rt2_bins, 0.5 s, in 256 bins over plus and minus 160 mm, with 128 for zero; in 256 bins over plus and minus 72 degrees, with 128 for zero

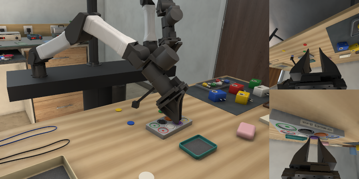R 623 46 829, 64 39 -66, -53 85 -1, 24. L 322 229 938, 43 -14 -89, 29 96 -1, 31. Camera 1075 -390 1168, -80 48 -36, 50 87 4

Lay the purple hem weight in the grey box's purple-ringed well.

0 129 128 128 128 128 128 150 128 128 128 128 128 128 149
